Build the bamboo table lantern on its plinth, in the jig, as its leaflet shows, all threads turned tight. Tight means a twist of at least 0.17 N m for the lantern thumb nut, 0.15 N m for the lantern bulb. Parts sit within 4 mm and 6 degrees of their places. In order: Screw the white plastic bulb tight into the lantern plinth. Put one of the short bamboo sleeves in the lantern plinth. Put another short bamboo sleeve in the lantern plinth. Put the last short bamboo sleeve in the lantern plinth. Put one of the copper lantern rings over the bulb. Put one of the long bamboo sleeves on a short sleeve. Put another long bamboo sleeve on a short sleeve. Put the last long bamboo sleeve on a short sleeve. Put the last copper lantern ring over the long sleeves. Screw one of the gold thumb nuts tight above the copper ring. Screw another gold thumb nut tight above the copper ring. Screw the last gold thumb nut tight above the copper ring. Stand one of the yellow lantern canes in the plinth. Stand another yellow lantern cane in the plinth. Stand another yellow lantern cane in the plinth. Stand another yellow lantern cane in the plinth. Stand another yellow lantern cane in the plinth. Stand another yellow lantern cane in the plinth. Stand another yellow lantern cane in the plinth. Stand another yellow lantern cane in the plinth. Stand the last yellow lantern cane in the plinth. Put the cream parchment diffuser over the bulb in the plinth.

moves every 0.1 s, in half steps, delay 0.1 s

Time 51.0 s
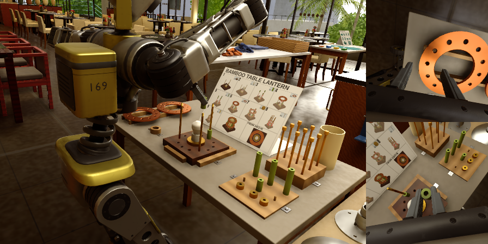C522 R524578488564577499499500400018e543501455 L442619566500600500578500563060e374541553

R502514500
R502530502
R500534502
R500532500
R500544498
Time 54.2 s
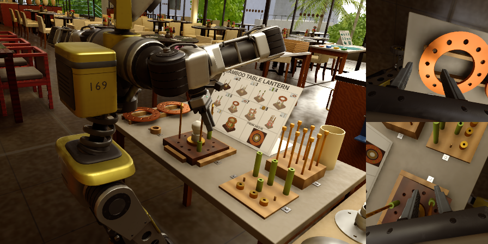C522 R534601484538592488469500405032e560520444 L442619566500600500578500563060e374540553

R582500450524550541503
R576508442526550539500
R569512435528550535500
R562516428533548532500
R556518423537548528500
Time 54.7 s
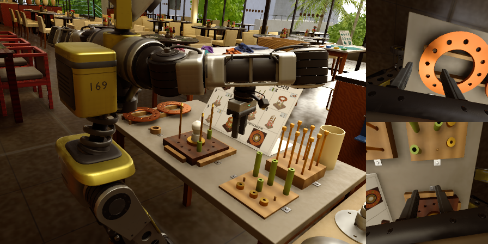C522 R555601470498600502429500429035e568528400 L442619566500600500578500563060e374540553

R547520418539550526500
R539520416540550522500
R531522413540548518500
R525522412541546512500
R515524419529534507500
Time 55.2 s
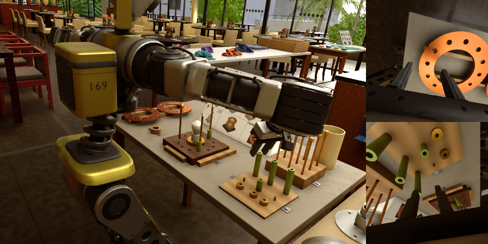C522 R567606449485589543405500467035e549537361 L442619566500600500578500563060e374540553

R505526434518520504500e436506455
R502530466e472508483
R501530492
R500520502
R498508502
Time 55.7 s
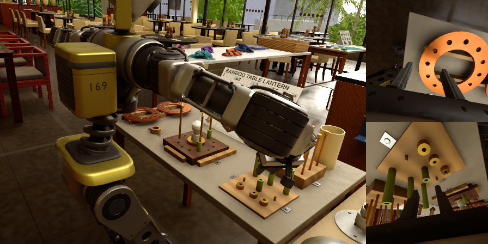C522 R569614436491581558401500484035e537539350 L442619566500600500578500563060e374541553

hold
hold
R497520506
R497540512
R498548516
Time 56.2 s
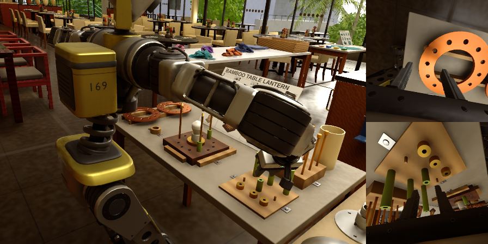C522 R569616436491581558401500484035e538539351 L442619566500600500578500563060e374541553

R499544514
R499534512
R499526508500502500465
R500514504
hold
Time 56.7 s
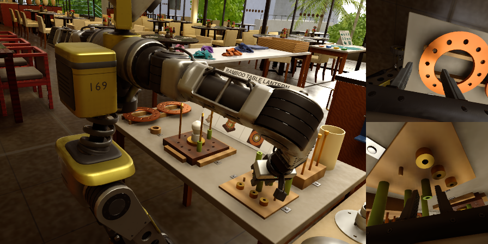C522 R568627440491581558401500485018e545540357 L442619566500600500578500563060e374541553

hold
R500498500
R500474500
R498446502500498500500
R489430513500494500500
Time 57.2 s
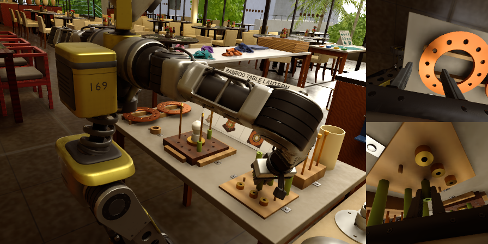C522 R568621440491581558401500484017e542539355 L442619566500600500578500563060e374541553

R477428528500484500500
R457428546500464500500
R441430560500442500500
R432434569500428500500
R430438571500424502500
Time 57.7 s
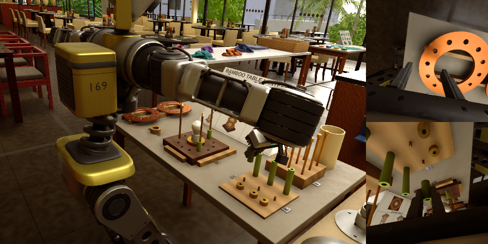C522 R558604451474581552411501454017e545538357 L442619566500600500578500563060e374541553

R428442569500422502500
R428444569500422502500e571476612
R430446569500422500500e563468625
R432448569500422500500
R432452569502424502500
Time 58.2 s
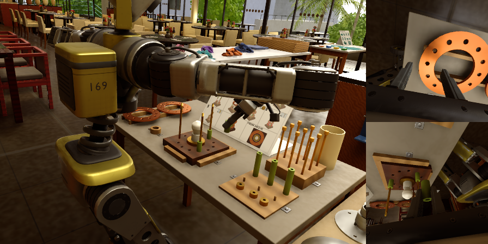C522 R537587471444581516472500404017e566531391 L442619566500600500578500563060e374541553

R432454571502424502500
R434456572500422500500
R434458574500422500500e485476663
R434460574500424500500e463474665
R436464574500424500500
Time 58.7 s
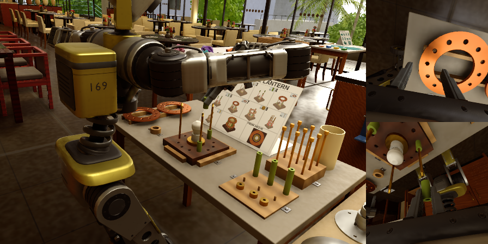C522 R520575490446581475542500409017e565525434 L442619566500600500578500563060e374541553

R436472576500424500500
R438482578502428500500
R442500572502444500500
R452520559500464498500
R472536535500482498500
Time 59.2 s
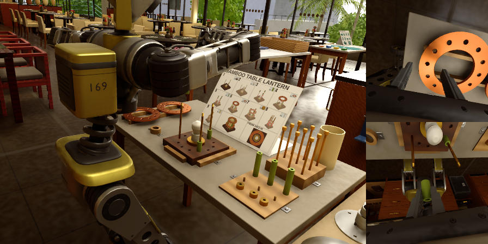C522 R505572508466580451583500444017e547525464 L442619566500600500578500563060e374541553

R490540515
R500528502502500500500
R502512500
hold
hold
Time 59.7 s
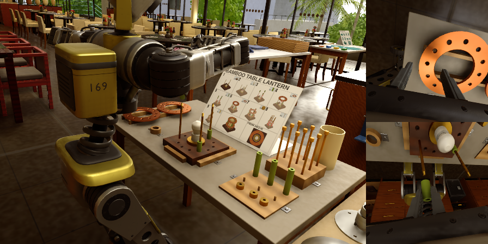C522 R503578511470581450586500448017e540530470 L442619566500600500578500563060e374541553

R500514500e500500500
R500528498
R500534498
R502534500
R502544500
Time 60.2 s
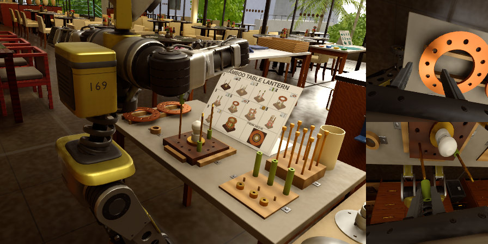C522 R503585511469581450586500448017e541532470 L442619566500600500578500563060e374540553

R500562500
R500574500
R500580500
R500584500
R500584500 L500504500
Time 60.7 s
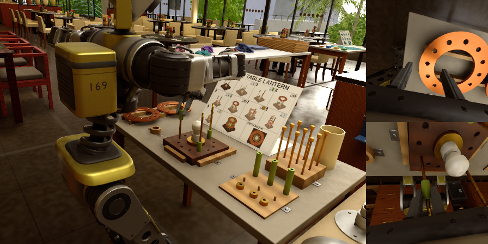C522 R503604511469581449586500448017e539543471 L442619566500600500578500563060e374540553

R500578500 L502528500
R500572500 L504552500
R500554500 L502554500
R500534500 L500540500
R500516500 L500520500
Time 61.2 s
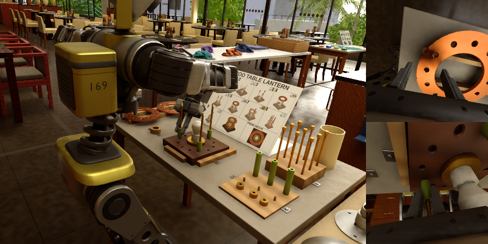C522 R503621511470581449586500448017e535553472 L442629566500600500578500563060e379539557

L500506500
hold
hold
R500502500500500500515 L500500500500500500460
L500500500500500500460
L500500500500500500460
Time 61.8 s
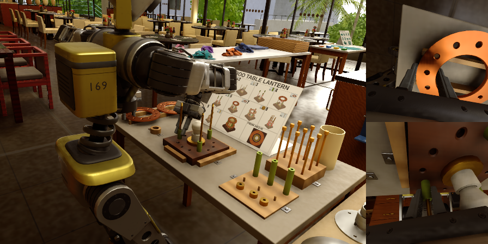C522 R503621511470581449586500448032e535553472 L442630566500600500578500563039e380539557

hold
R502486504 L502486500
R507460511e501472508 L506460497500502500500
R514434518502500500500 L519434488502510500500
R522416522504500498500 L537420474502524500500
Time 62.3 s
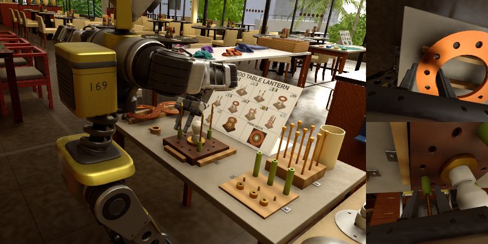C522 R505614513470581450586500448032e535548473 L444622565500600500580500561039e378540556

R532406523509500495500 L552418463500538500500
R544402521511500493500 L563422458500548500500
R559406512515500492500 L567426457500552498500
R572416502515500492500 L569430453500552498500
R584430487515500490503 L569432451500552500500
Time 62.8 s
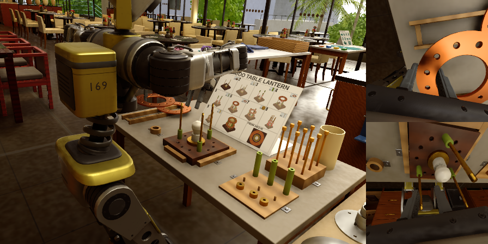C522 R518589517475588460586500448032e542532469 L460602554500600500598500522039e390536564

R591444473515500490500 L571434451500552500500
R593460459517500490500e558454428 L574438449500552498500
R594474446517500490500 L576440448498552498500
R589490435515500492500 L576442448498552498500
R584502426515500492500 L578446448500552498500
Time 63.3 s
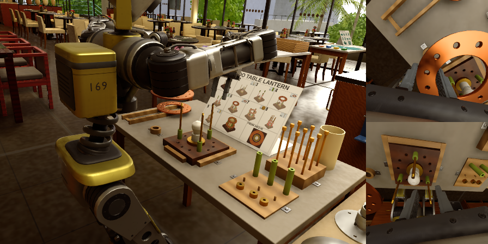C522 R543579505484595474586500448035e558522448 L480585540499600500596501473039e416526573

R579512422515500490503 L578452446500552498500
R571520417517500490500 L580456442500552498500
R564528412515500490500 L582466442498552498500
R558532410515500490500e520510383 L585478441498552498500
R552538409515500492500e509510378 L576504450500542498500
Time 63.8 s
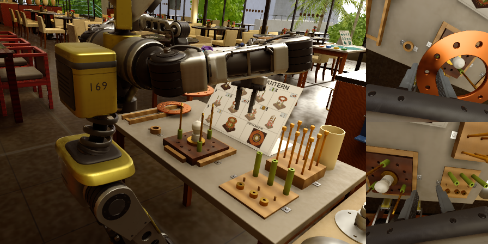C522 R561585483493599489586500448038e568523417 L501575525499600500572501431039e445519570

R546542408515500492500 L556534462500528498500
R535548411513500491500 L530550479498516500500
R527550418511500493500 L513548491
R519554438506500497500 L502534498498502498500
R510550467502500498500
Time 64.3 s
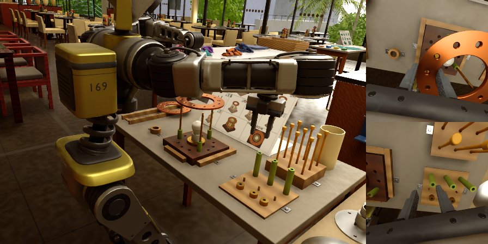C522 R570598461499600500586501448038e566530390 L510586519499600500561501421039e456524567

R503538488
L500498502
hold
hold
hold
R500500500 L496502500498498498500
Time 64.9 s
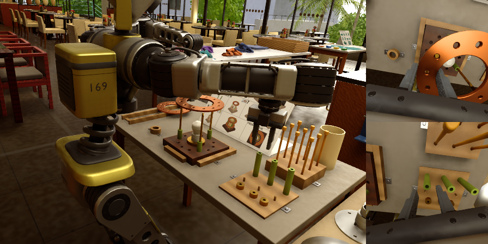C522 R571603459500600500586500448038e565532389 L510586519500600500561501421039e456524567

L494506499498496498500
L494512499
L498516500
L500520500
L500522500500500498500
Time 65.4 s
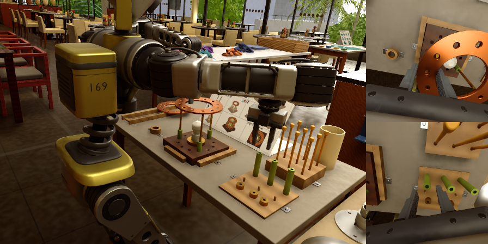C522 R571603459500600500586500448038e565532389 L509589520500600500562500422039e455526567

L500526500
L500532500
L500530500
hold
hold
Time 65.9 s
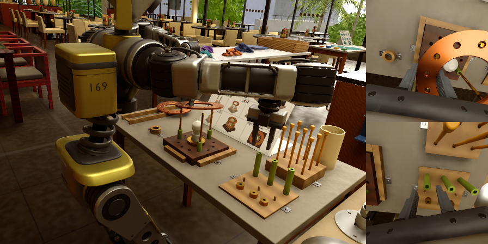C522 R571603459500600500586500448038e565532389 L509594520501600500562500421040e456528568

R498498500
L498494498
L498482498
L498466498
L498460498
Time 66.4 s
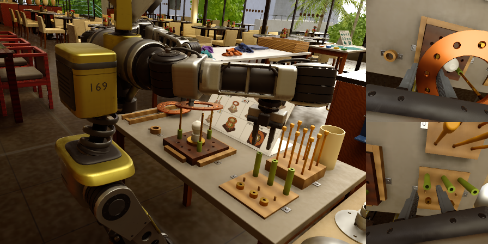C522 R571603459500600500586500448038e565532389 L509592520501600501562500422040e456528568

L498464500
L500478500
L502492500
hold
hold
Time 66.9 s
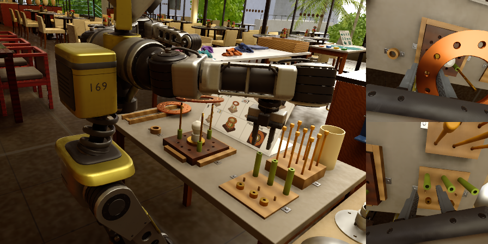C522 R571603459500600500586500448038e565532389 L509586519501600500562500422040e455525567

L500500502508500501500
L502502504518500502500
L504502504524502503500e537474476
L502502502522502502500
L500500502514502501500
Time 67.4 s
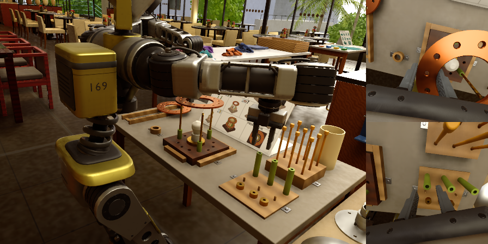C522 R571603459500600500586500448038e565532389 L509587520498599516561514422040e461521564

hold
hold
hold
L500502498498498498500
L500506498
L500512500
